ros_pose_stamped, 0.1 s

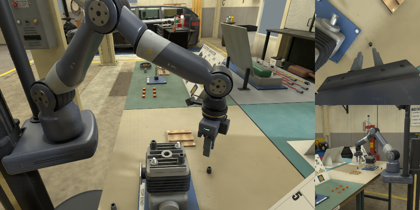R 522 -310 108, -1 1 -100, 74 67 0, 30. Base. Camera 243 -713 505, 25 86 -46, 96 -29 -3
pose: {position: {x: 0.5217, y: -0.3097, z: 0.1076}, orientation: {x: -0.405, y: -0.914, z: -0.001, w: 0.007}}
gripper: {position: 0.0305}
base: {forward: 0.0000, left: 0.0000, turn_left: 0.000}

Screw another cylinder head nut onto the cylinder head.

pose: {position: {x: 0.5362, y: -0.3091, z: 0.0705}, orientation: {x: -0.312, y: -0.950, z: -0.001, w: 0.002}}
